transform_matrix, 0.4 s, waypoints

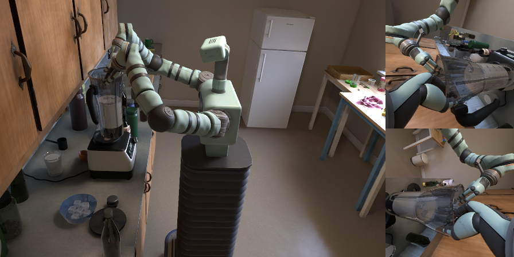R 512 0 562, 56 11 -82, -20 98 0, 0, tips 12 36 103, 17 47 104, 1 48 104. L 487 138 562, 56 11 -82, -19 98 -1, 0, tips 13 -34 104, 18 -43 105, 4 -45 105. Base. Camera 212 1310 1036, -7 -86 -50, -100 4 7
right matrix: -0.804 -0.199 0.561 0.512 -0.163 0.980 0.114 0.000 -0.573 0.000 -0.820 0.562; gripper: 0.000; thumb: 0.012 0.036 0.103; index: 0.017 0.047 0.104; middle: 0.001 0.048 0.104
left matrix: -0.804 -0.192 0.563 0.487 -0.161 0.981 0.105 0.138 -0.572 -0.006 -0.820 0.562; gripper: 0.000; thumb: 0.013 -0.034 0.104; index: 0.018 -0.043 0.105; middle: 0.004 -0.045 0.105
base: 0.000 0.000 0.000

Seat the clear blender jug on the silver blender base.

right matrix: -0.803 -0.192 0.565 0.510 -0.157 0.981 0.110 0.001 -0.575 0.000 -0.818 0.565; thumb: 0.014 0.068 0.083; index: 0.016 0.025 0.092; middle: 0.005 0.033 0.096
left matrix: -0.804 -0.190 0.564 0.485 -0.155 0.982 0.109 0.138 -0.574 0.000 -0.819 0.565; thumb: 0.017 -0.070 0.081; index: 0.015 -0.018 0.090; middle: 0.004 -0.030 0.097
